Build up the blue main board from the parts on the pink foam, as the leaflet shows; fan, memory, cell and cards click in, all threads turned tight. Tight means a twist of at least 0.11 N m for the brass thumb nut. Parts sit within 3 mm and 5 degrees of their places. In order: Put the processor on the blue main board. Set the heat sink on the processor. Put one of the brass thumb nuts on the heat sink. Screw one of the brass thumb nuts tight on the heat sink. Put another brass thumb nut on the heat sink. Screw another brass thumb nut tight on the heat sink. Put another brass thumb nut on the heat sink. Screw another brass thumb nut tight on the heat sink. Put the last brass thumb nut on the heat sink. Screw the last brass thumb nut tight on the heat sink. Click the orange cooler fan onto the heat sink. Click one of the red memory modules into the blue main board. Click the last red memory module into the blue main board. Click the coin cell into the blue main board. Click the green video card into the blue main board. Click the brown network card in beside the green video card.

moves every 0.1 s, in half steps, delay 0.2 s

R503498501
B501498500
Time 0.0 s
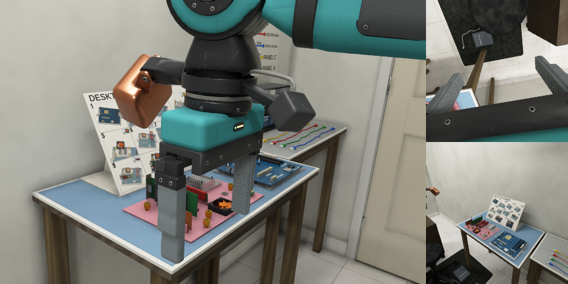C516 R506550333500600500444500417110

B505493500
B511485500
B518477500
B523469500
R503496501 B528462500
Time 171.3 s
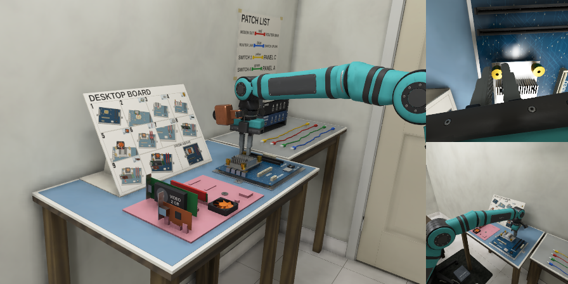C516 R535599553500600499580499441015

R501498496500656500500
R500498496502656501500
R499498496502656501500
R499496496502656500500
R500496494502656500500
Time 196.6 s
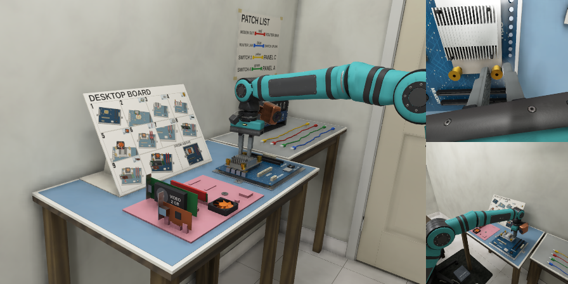C516 R535600552500600500405500533021

R500496498500344500500
R500496498502344500500
R501496498502344501500
R502498497500344500500
R501498496500344500500
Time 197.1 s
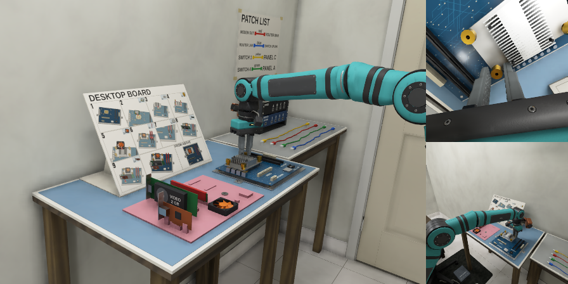C516 R535600552500600500430501429021

R501498497500344500500
R499496498498344501500
R500496498498344500500
R500496498498344500500
R501498498500344500500
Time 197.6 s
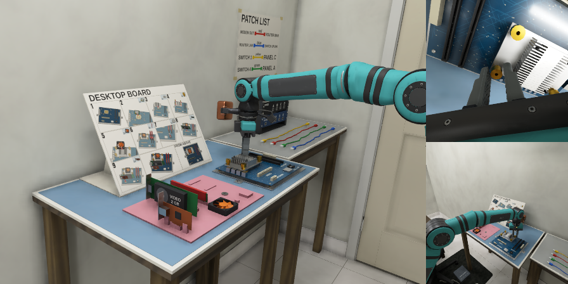C516 R535600552500600500524500403021

R501496498500346500500
R501496498500346500500
R500496497500344500500
R501498497500344500500
R501498498499344498500
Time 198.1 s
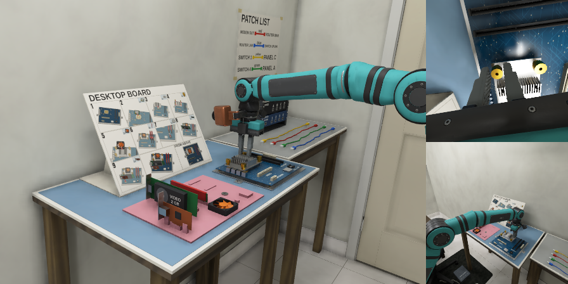C516 R535600552500600501595500469021

R502496498500364498500
R500496498498408498500
R501496498498450499500
hold
R499498497500494500500
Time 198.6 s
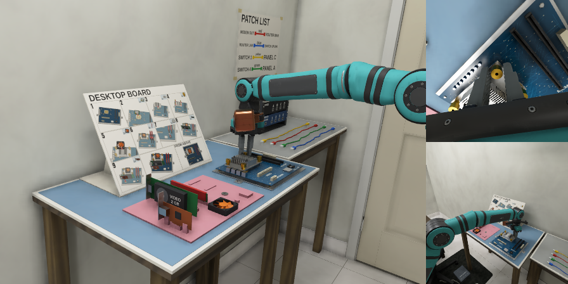C516 R535600552500600500589500545021

hold
hold
R502496496500536500479
R501496498500572500500
R502496496500604500500
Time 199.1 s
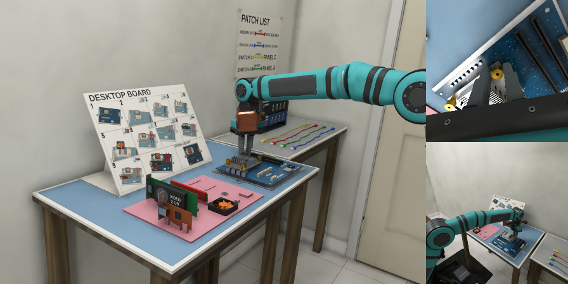C516 R535600552500600500588500548021

R501496496500618500500
R501496496500622500500
R500496496500624500500
R500496496500624500500
R501496498500624500500
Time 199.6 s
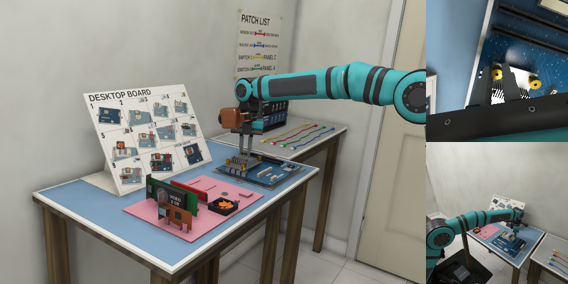C516 R535600552500600500599500483016

R501496497500624500500
R501496497501622502500
R500496497501622501500
R500496497502624501500
R499496497502624501500
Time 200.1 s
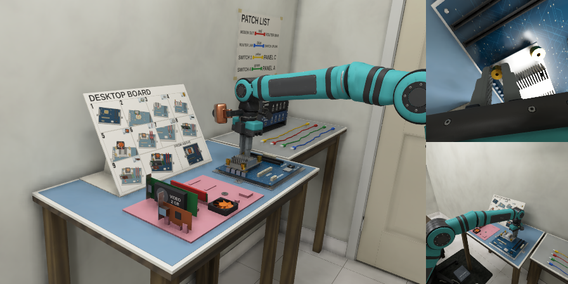C516 R535600552500600500556500417016

R499496497502624501500
R500496498502624500500
R500496498502624500500
R500496498502624500500
R501496498502624499500
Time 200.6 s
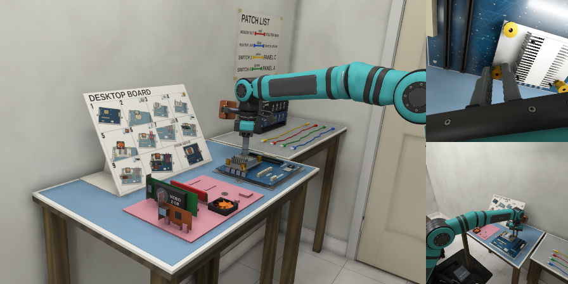C516 R535600552500600500479500402016

R501496497500624500500
R500496497500624500500
R500496497500624500500
R500496497500620500500
R499496497500600500500
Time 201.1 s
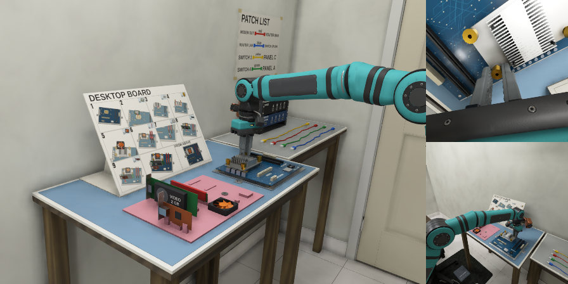C516 R535600552500600500411500455015

R501496498500576500500
R500496498500556500500
R500496498500546500500
R500496498500544500500
R500496496500544500500
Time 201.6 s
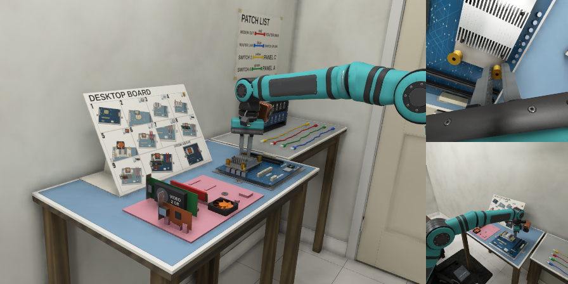C516 R535600552500600500400500502015

R500496498500490500500
hold
hold
hold
hold
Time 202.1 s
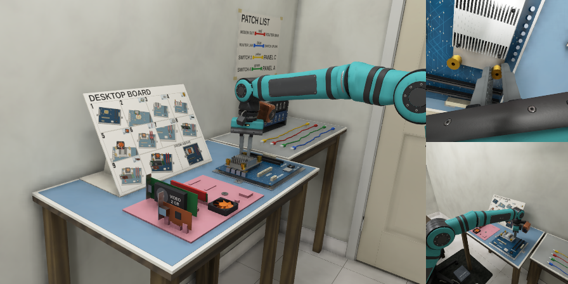C516 R535600552500600500400500509015

R500496498500508500500
R500496498500520500500
R500496498500530500500
R500494498500534500500
R500494498500528500500
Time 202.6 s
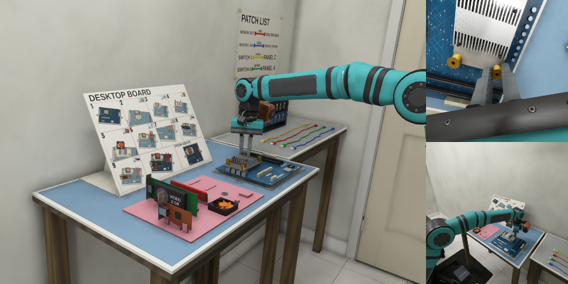C516 R535600552500600500401500512015

hold
hold
hold
hold
hold
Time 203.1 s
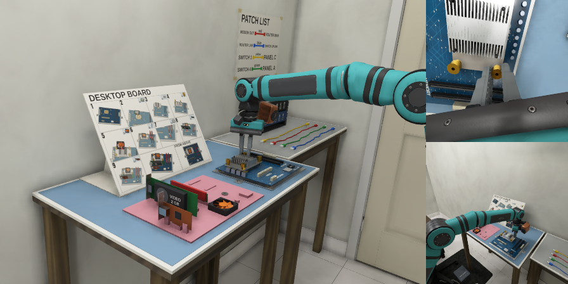C516 R535600552500600500403500525015

R501494498502500501510
R501494498502500501506
hold
R501498498500500500500
R499490498
R499476498
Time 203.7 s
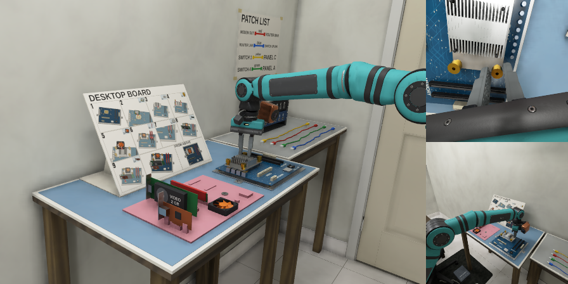C516 R535599552499600501403499525021

R499458488500498500500
R497440472500492500500
R490440440500480500500
R482456404500464500500
R477478374500452500500
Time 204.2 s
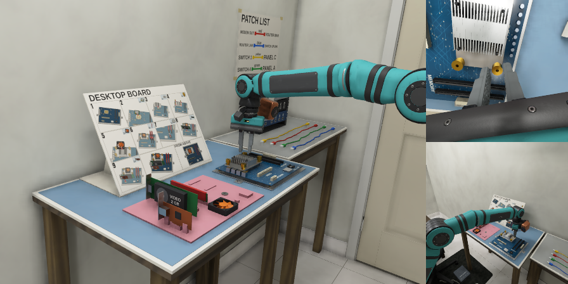C516 R535595551500600500403500524021

R471494355500446500500
R472500350500444500500
R471502347500444500500
R471504345500442500500
R472504347500442500500
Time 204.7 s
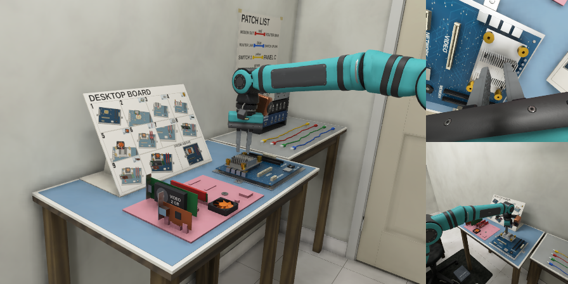C516 R530591527500600500400500493021

R473504346500442500500
R473504346500442500500
R471504346500442500500
R471504346499442502500
R473504348497444501500
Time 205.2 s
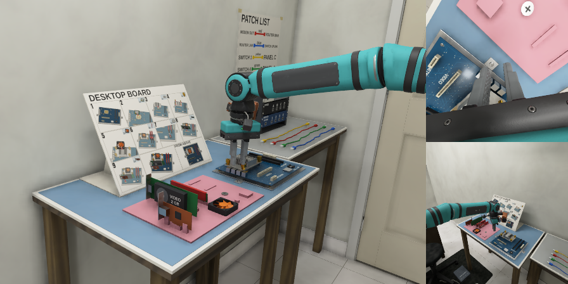C516 R525592502500600501408500460021

R474502349497444501500
R474502361500448500500
R478502379500454500500
R484502404500464500500
R489502430499474501500
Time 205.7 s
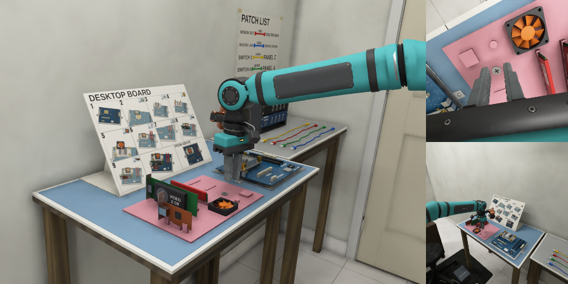C516 R519593471500600501432501427021

R493500456498484501500
R499498476
hold
hold
hold
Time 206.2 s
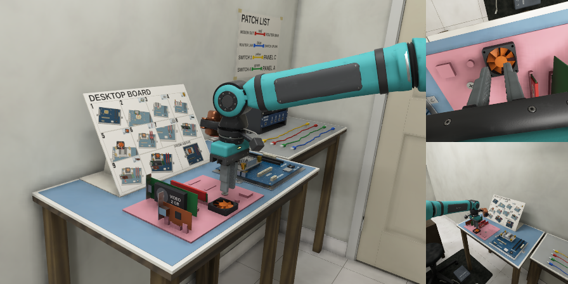C516 R517594459500600501443501418021

hold
hold
hold
R504498502
hold
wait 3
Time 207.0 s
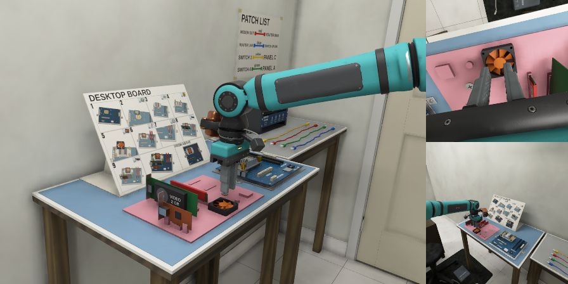C516 R517594459500600501443500418021

R500504500500500500540
R498510501500500500540
R494520502500500500539
R494528502
R491536501
R493542500
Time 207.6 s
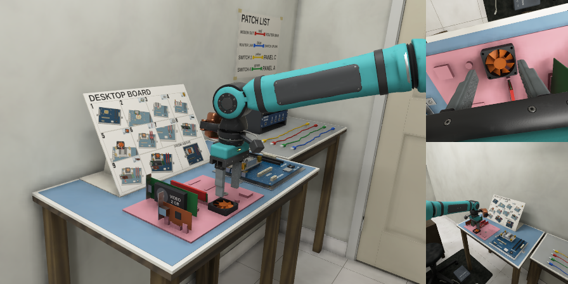C516 R516596460500600501443500418072

R496542501
R498538501
R500530500
R502522499
R502514499
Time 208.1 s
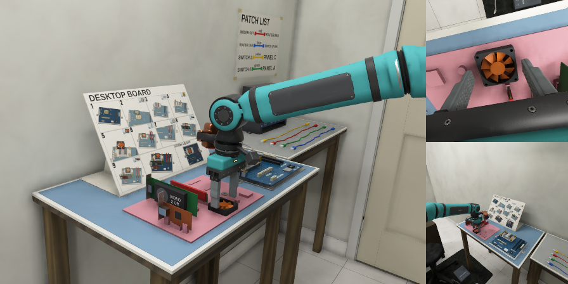C516 R515603460500600500443500418072

hold
hold
hold
hold
R501496502500500500460
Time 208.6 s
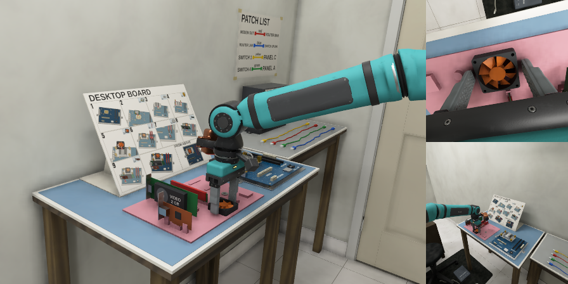C516 R515606460500600501443500418072

R501496502500500500460
R501496502500500500460
R503498500500500500490
R503490500500500500490
R503476500500500500490
R503452508
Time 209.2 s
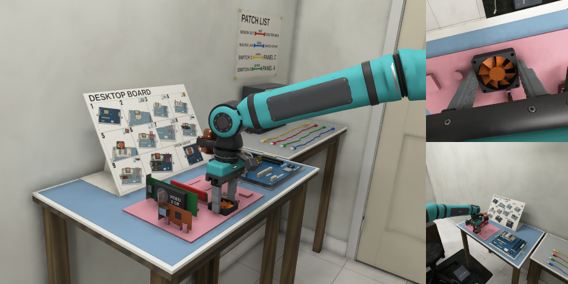C516 R515606460500600500443500418058

R507424520
R512408548
R522400585
R530414624499502498500
R538436651
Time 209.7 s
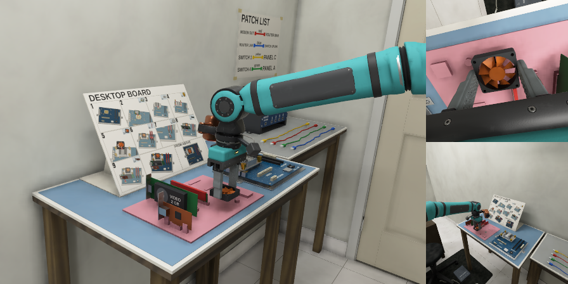C516 R516594465500600500443500418058

R542462666
R544482673
R544496677
R544504679
R544508679
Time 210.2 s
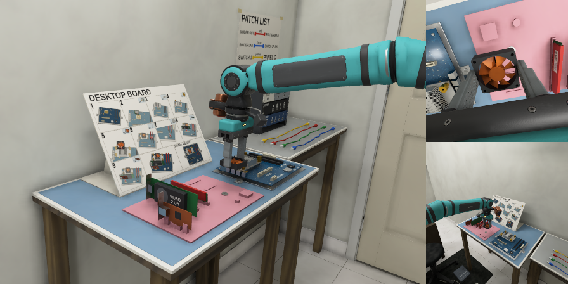C516 R522586492500600499443500418058

R543512677
R541516664501502502500
R536520641
R528522610
R518522574
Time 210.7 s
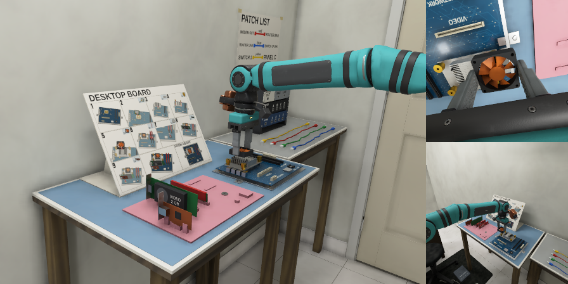C516 R530589527500600499442499418058

R510516544
R508510521502500499500
R503504508
hold
hold
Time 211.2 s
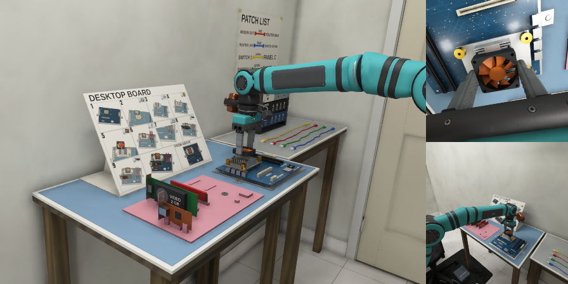C516 R533592538500600500442500419058

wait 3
R499496496
hold
hold
R499496496
hold
hold
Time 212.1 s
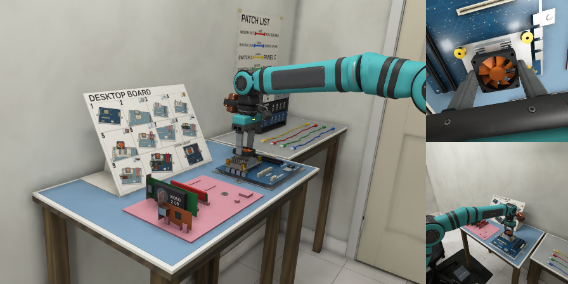C516 R533592537500600500442500419058

R501498497
R502500496
R502504496500498500500
R504504495
R503506498
R503508498
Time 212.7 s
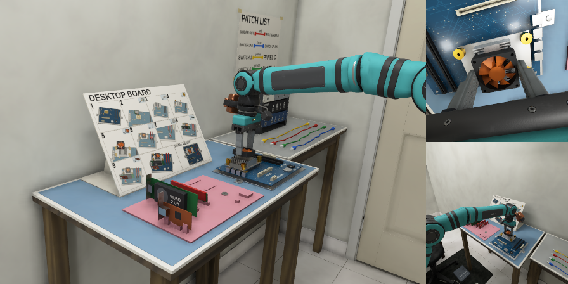C516 R533593537500600500442500418058

R502510499
R501512497
R501514497
R501516497
R501516497
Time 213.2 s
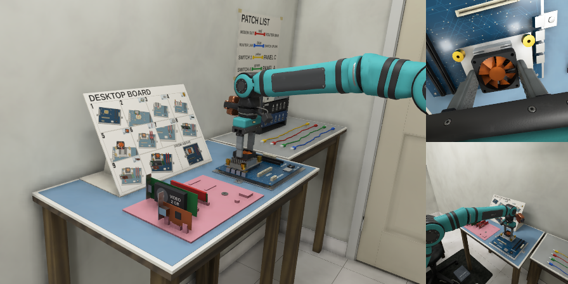C516 R533595537500600500443500418058

R501516497
R500520497500500500500
R500526497
R500530497
R499534498
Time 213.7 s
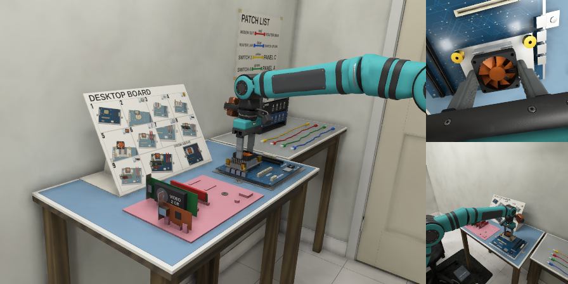C516 R533595537500600500443500418058

R499498498500500500500
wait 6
R499494496
R499492496
hold
hold
hold
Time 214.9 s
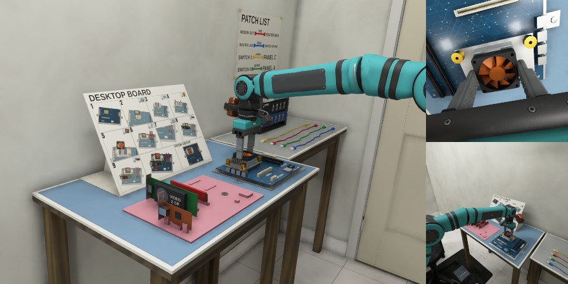C516 R533596537500600501443500418058

R500496497
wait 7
R500496497500500500512
hold
hold
R500488497
R499470496
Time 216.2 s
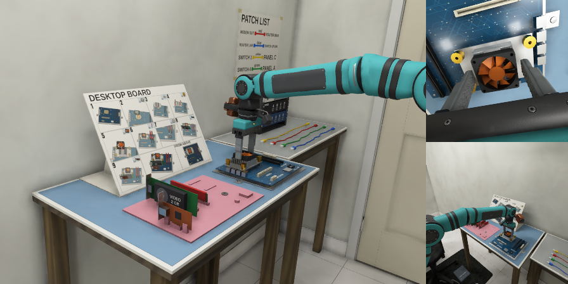C516 R533595537500600501443500418070

R487454479
R470444455
R448454419
R424472384
R408486359
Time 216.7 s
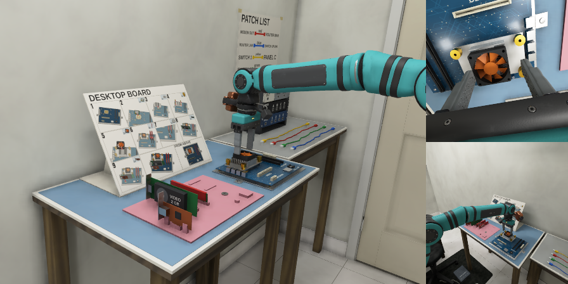C516 R530589532500600501443500418070

R400496345
R397498340
R397500340
R396502341
R398502342
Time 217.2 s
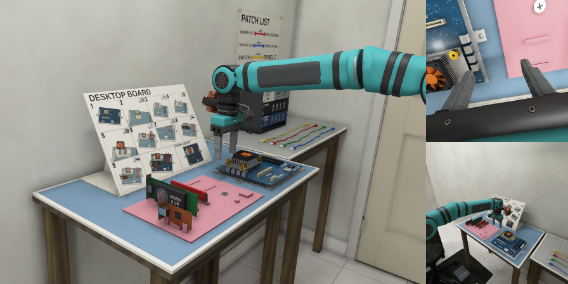C516 R512588505500600501443501418070

R405502354
R418500372
R437500400498502501500
R455498429
R474498455
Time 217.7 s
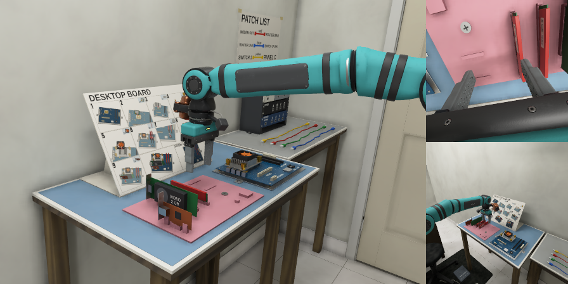C516 R494588478500600501443501418070

R487498475
hold
hold
hold
hold
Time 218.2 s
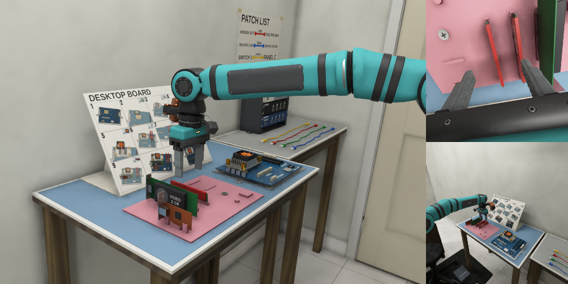C516 R490589473500600501442500419070

hold
hold
R504498502
R504498505
hold
hold
R503496500
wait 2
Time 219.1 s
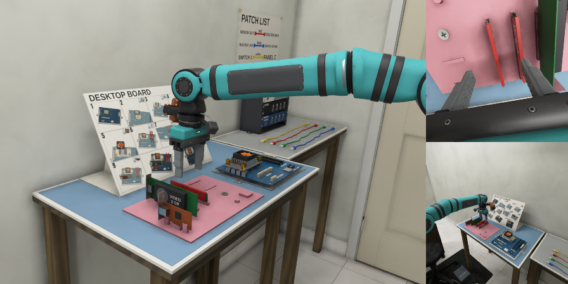C516 R491589473500600500442500419070

R503504500500500500460
R503514500500500500460
R503526500500500500460
R503536500500500500480
R502544499
R502548499
R502546499
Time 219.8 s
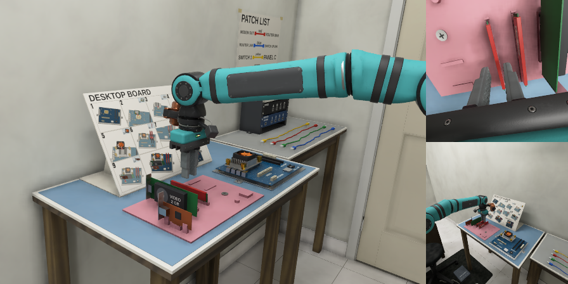C516 R491593473500600500442500419020

R503540500
R503530500
R503522500
R503514500
hold
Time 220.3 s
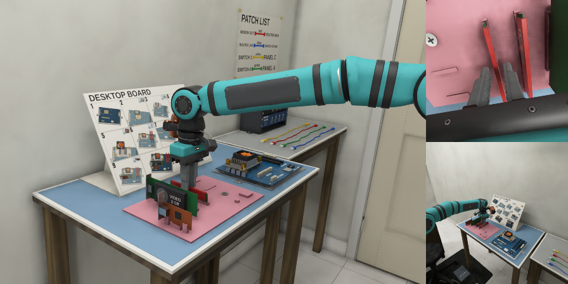C516 R491600473500600500442500419020

hold
hold
hold
R500496500500500500479
hold
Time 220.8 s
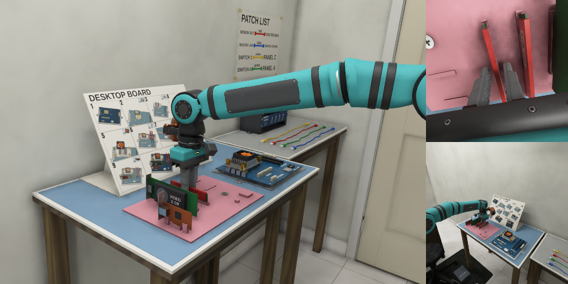C516 R491602473500600500442500419020

hold
hold
R502490499498500501500
R502476499
R507452507
R517428520
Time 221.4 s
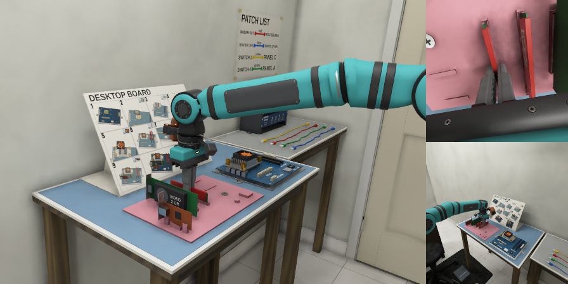C516 R491602474500600500442500419005

R539418548
R565424584
R587440615
R601460634
R607474645
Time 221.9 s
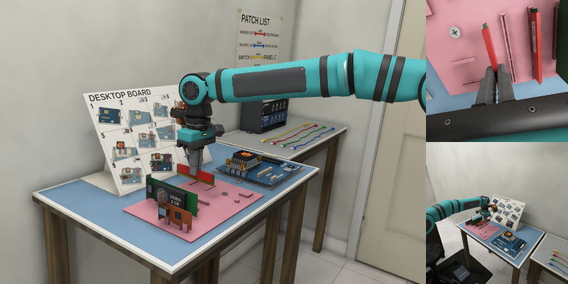C516 R498589483500600500442500419005

R610484648
R612486648
R612488649
R612488646
R611488647
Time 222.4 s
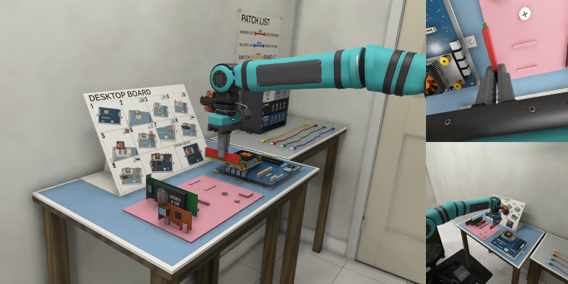C516 R516586508500600499442499419005

R611488647
R611486647
R610496645
R607510642
R593532623
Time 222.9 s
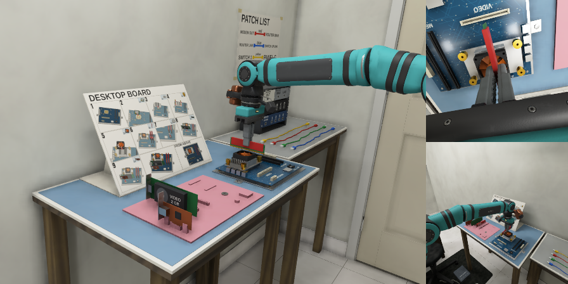C516 R538584539500600499442499419005

R570556592
R545566557
R522560528
R511544509
R504524502
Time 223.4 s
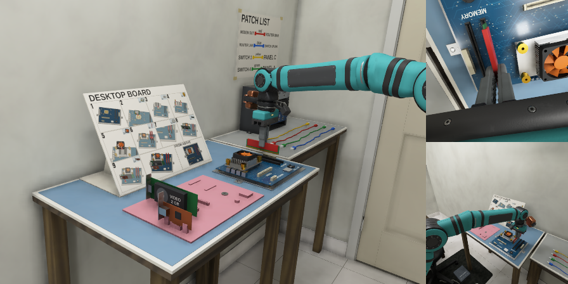C516 R551593556500600499442499419005

hold
hold
hold
hold
hold
hold
